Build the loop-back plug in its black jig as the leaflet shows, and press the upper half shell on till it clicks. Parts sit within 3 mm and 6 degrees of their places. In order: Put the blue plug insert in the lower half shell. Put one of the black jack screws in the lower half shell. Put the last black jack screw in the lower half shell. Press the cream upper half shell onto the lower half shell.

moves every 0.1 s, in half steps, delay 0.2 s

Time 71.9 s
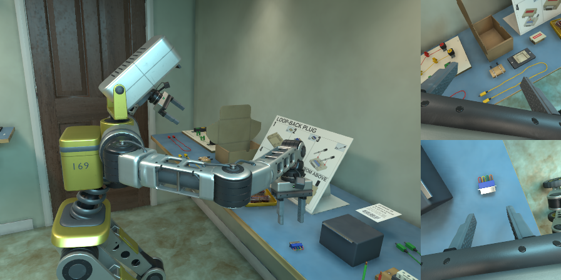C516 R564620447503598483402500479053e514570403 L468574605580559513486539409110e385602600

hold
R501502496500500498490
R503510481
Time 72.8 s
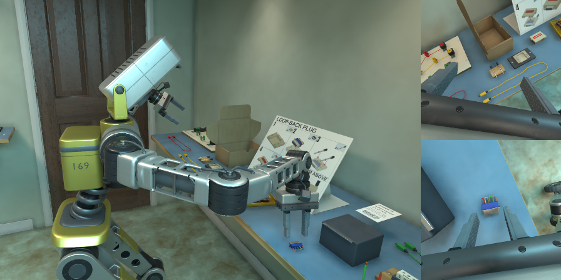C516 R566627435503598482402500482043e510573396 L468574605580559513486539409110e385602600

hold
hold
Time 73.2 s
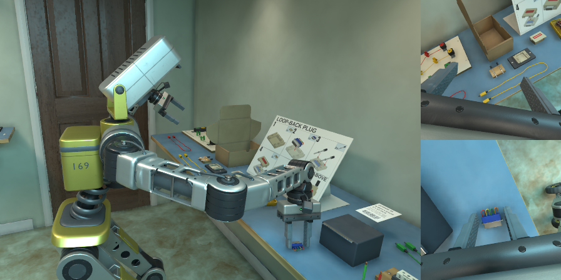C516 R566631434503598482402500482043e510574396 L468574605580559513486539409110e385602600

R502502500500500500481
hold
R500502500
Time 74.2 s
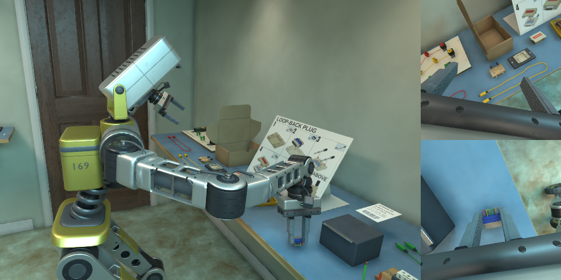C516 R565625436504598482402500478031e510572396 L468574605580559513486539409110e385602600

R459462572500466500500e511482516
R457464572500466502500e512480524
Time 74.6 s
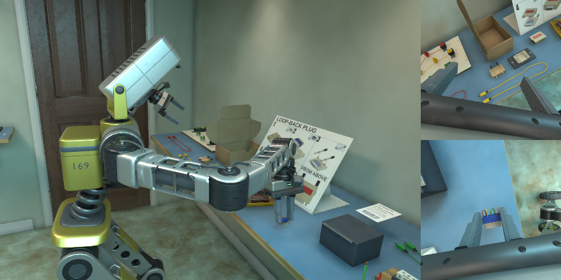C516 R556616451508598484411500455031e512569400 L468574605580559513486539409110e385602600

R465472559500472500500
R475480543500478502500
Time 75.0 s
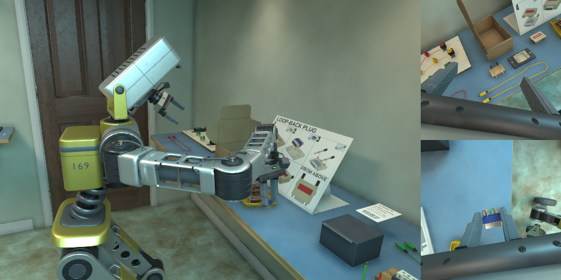C516 R549611463511598485422500438031e514566405 L468574605580559513486539409110e385602600

hold
hold
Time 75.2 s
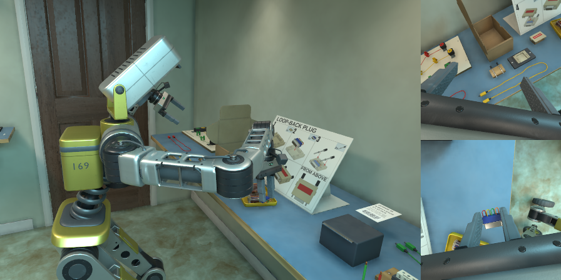C516 R548610465512598486423500436031e515566406 L468574605580559513486539409110e385602600

hold
hold
hold
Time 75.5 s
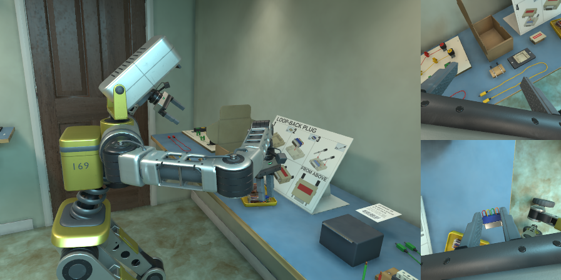C516 R548610465512598486423500436031e515566406 L468574605580559513486539409110e385602600

B500500506
B500500516
B500500528
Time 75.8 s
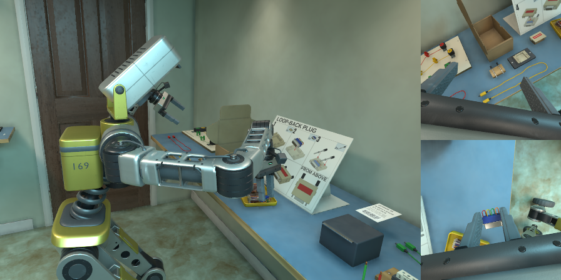C516 R548610466512598486424500435031e515566407 L468574605580559513486539409110e384602600

R500500502500498500500 L498500500 B500500539
B500500549
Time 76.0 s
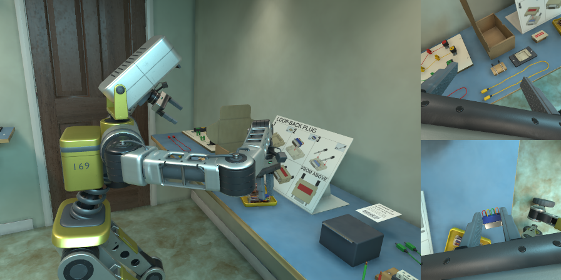C516 R549610471513598486426500432031e518566411 L463574607579559517490539409110e380602598

R498500502 L498500500 B500500557
R498500502 B500500564
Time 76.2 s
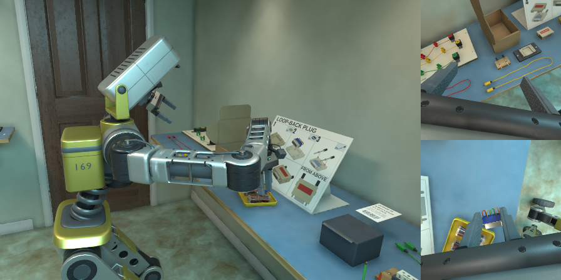C516 R549610481514598488432500427031e523566418 L453574610578559522497539408110e371602595

B500500570
R500500502 L498500502 B500500575
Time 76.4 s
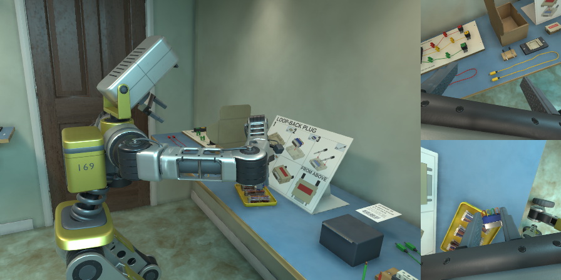C516 R548610494515598489439500420031e529566429 L441574613575559530506539408110e361602590

B500500577
B500500578
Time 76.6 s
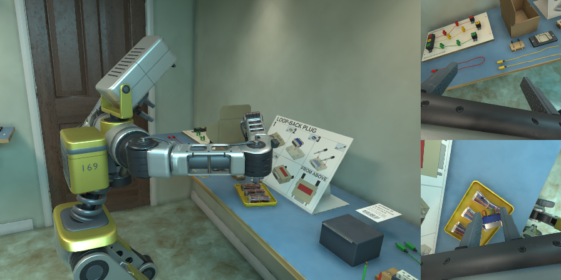C516 R546610509516598491449500414031e534566442 L425574615571559538516539409110e349602583

B500500577
B500500574
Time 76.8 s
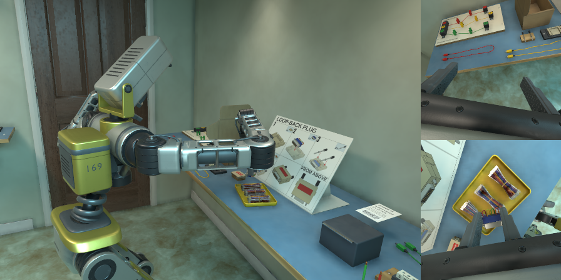C516 R542610524517598492460500409031e538566457 L409574615566559546527539412110e337602574

B500500569
B500500563
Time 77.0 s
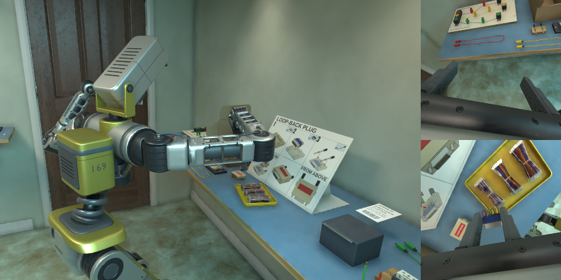C516 R536610538518598494470500405031e540566471 L394574613561559554537539416110e327602564

L502500500 B500500555
B500500546
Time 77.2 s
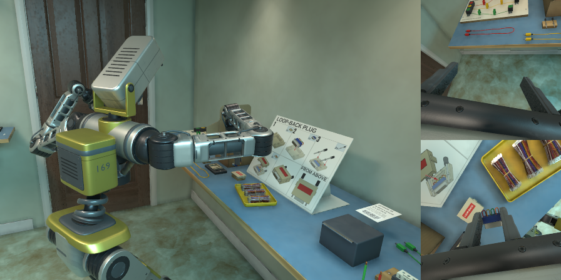C516 R530610550518598496480500402031e541566483 L381574610555559559545539420110e319602555

R502500498 L502500500 B500500536
B500500525
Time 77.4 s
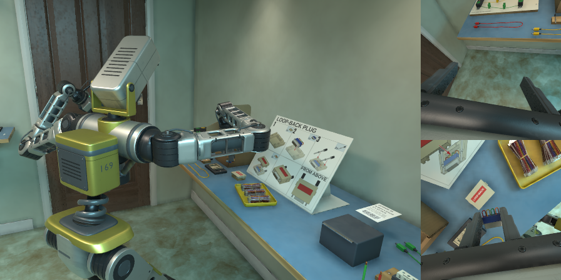C516 R525610558518598498487500401031e540566492 L372574607551559563551539423110e314602547

L502500500 B500500514
R502500498 L502500502
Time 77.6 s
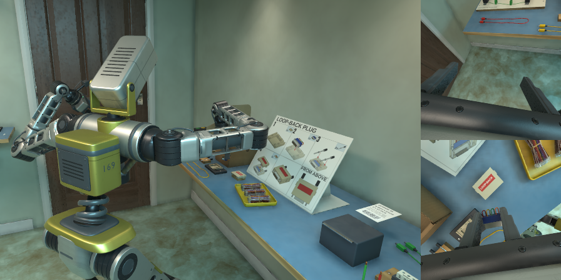C516 R522610562519598498491500400031e540566497 L367574605548559565554539425110e312602543

L502500502
hold
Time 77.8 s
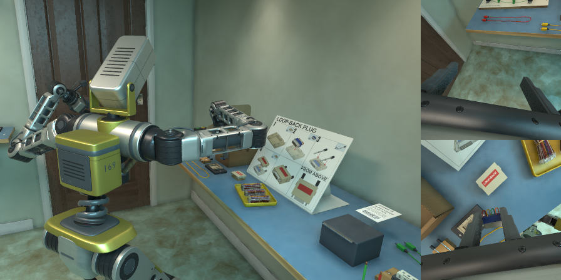C516 R521610563519598499492500400031e540566498 L366574605547559566554539426110e311602542

hold
hold
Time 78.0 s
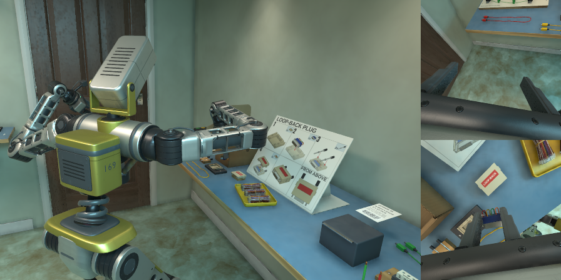C516 R521610563518598499492500400031e540566497 L367574605547559566554539426110e311602542

R495504507500494500500
R490508516500486500500
R484514527500478500500
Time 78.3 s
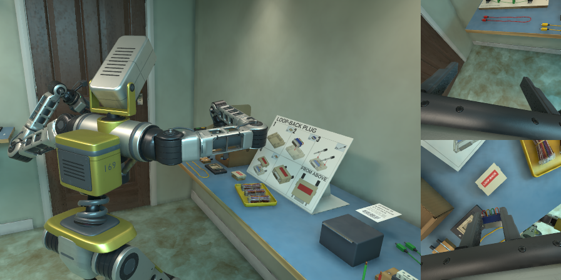C516 R521610563518598499493500400031e540566498 L367574605547559566554539426110e311602542

R479518534500472500500
R476522538500470500500
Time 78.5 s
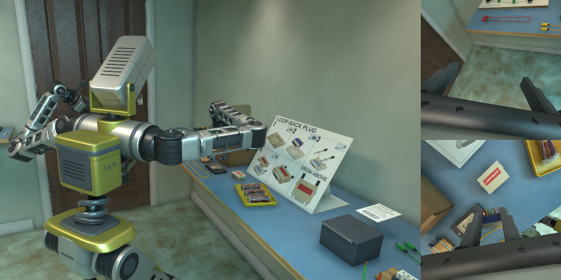C516 R520611565518598500499500400031e539566500 L367574605547559566554539426110e311602542

R474524541500468500500
R475524543500466500500
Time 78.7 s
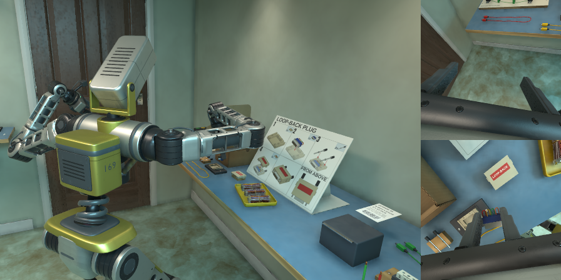C516 R517613569518598502510500401031e537567503 L367574605547559566554539426110e311602542

R474522541500466500500
R478526536502470500500
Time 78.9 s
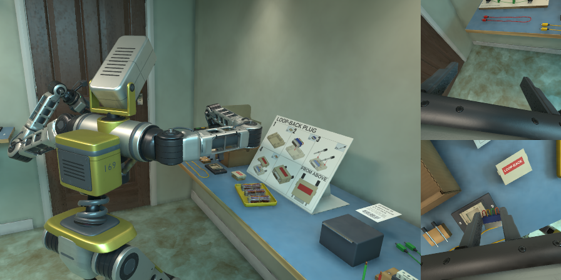C516 R515616574518598504523500403031e535568507 L367574605547559566554539426110e311602542

R483530529502476500500
R490532516500486502500
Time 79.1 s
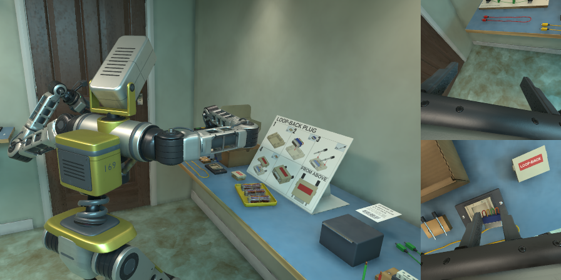C516 R512618578517598506535499406031e533570510 L367574605547559566554539426110e311602542

R497530507
R498520502
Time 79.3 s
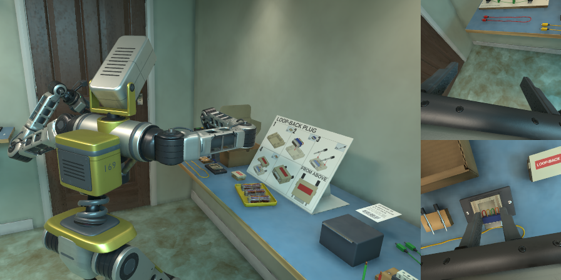C516 R510622581517598508542500409031e532571511 L367574605547559566554539426110e311602542

hold
hold
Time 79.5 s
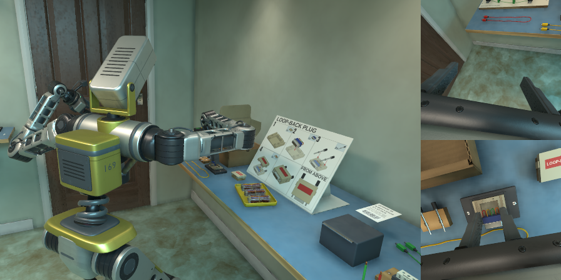C516 R510625581516598508543500410031e532572511 L367574605547559566554539426110e311602542

hold
R504500501500498500500
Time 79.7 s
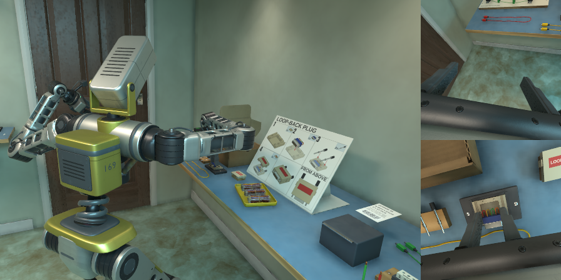C516 R510625581516598508543500410031e532572511 L367574605547559566554539426110e311602542

R504502501
hold
R497502496
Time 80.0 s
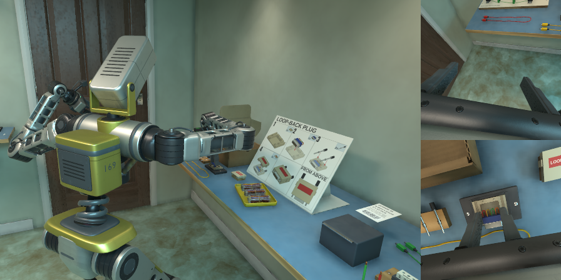C516 R510625581516598508544500410031e532573511 L367574605547559566554539426110e311602542

hold
hold
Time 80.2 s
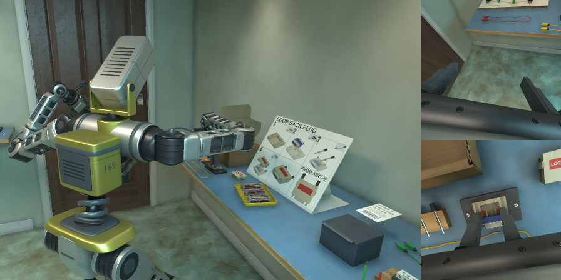C516 R510626581516598508544500410031e532573511 L367574605547559566554539426110e311602542

R498500500
hold
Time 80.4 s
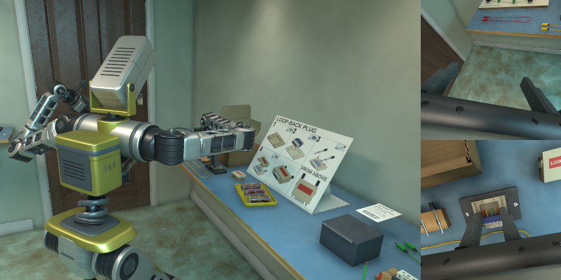C516 R510626581516598508544500410031e532573511 L367574605547559566554539426110e311602542

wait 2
R500504500
R500508500
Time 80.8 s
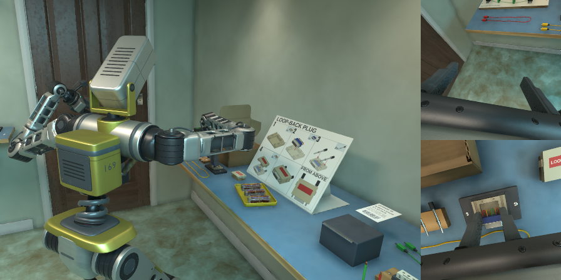C516 R510626581516598508544500410031e532573511 L367574605547559566554539426110e311602542

hold
hold
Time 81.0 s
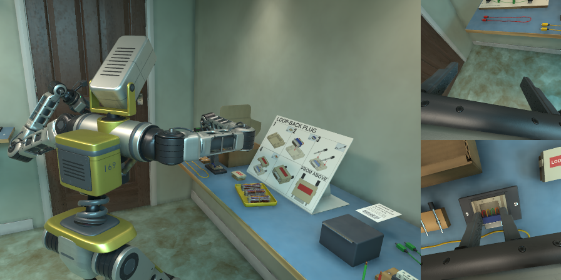C516 R510626581516598508544500410031e532573511 L366574605547559566554539426110e311602542

R500504502
R500502502
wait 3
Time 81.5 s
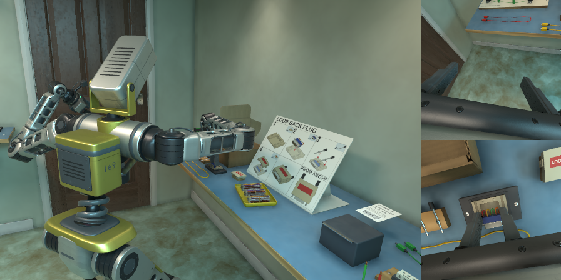C516 R510626581516598508544500410031e532573511 L366574605547559566554539426110e311602542

R500504500
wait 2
R500500498
R500498498
R502498500
hold
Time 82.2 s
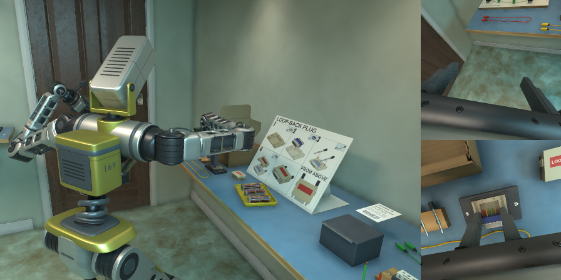C516 R510626581516598508544500410031e532573511 L367574605547559566554539426110e311602542

hold
hold
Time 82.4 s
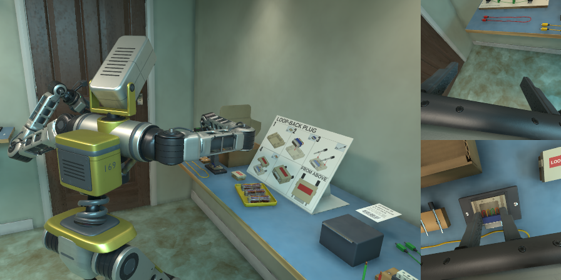C516 R510626581516598508544500410031e532573511 L367574605547559566554539426110e311602542

R502500498
R503500495
R502500498
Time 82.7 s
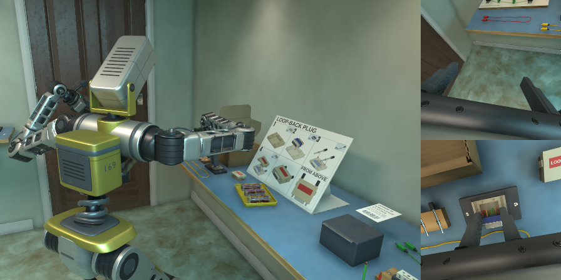C516 R510626581516598508544500410031e532573511 L367574605547559566554539426110e311602542

R497500505
hold
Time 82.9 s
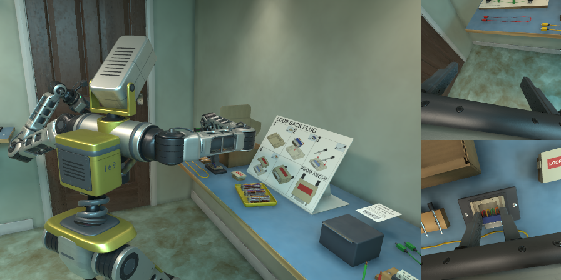C516 R510626581516598508544500410031e532573510 L367574605547559566554539426110e311602542

hold
hold
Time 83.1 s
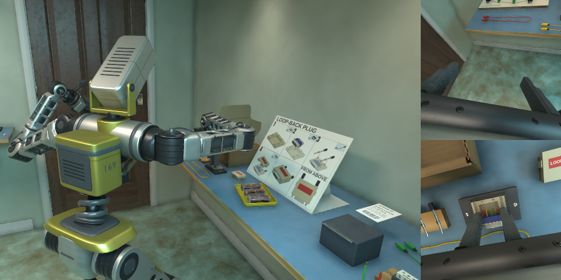C516 R510626581516598508544500410031e532573511 L367574605547559566554539426110e311602542

R500504500
R500506500
hold
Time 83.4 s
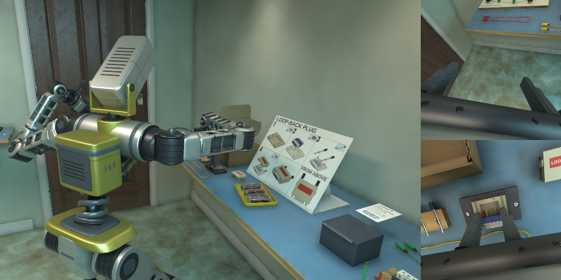C516 R510626581516598508544500410031e532573511 L367574605547559566554539426110e311602542

R500502500
hold
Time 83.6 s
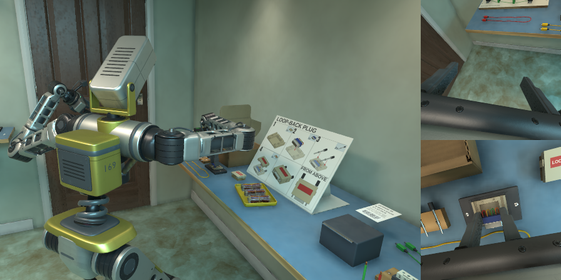C516 R510626581516598508544500410031e532573511 L367574605547559566554539426110e311602542

hold
R500504500
R500506500
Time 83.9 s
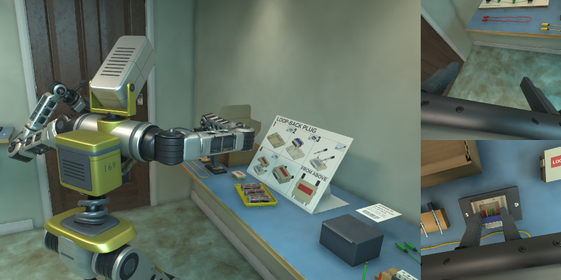C516 R510627581516598508544500410031e532573511 L367574605547559566554539426110e311602542

R500506500
hold
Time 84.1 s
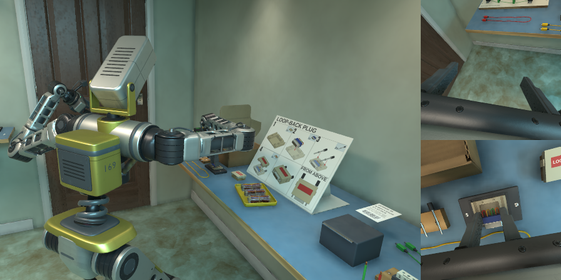C516 R510627581516598508544500410031e532573511 L367574605547559566554539426110e311602542

hold
R500502500500500500510
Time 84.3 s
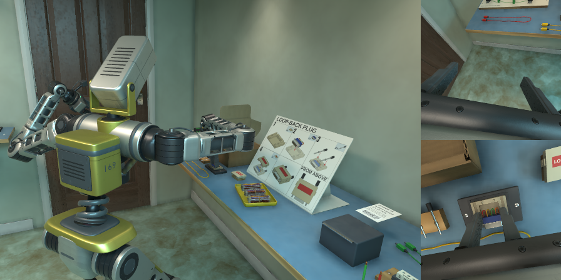C516 R510627581516598508544500410031e532574511 L367574605547559566554539426110e311602542

R500502500500500500509
hold
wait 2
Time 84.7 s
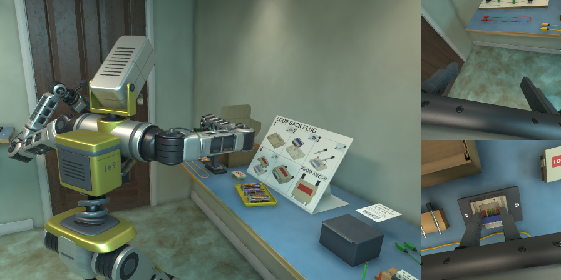C516 R510628581516598508544500410040e532574511 L367574605547559566554539426110e311602542

hold
R498488500
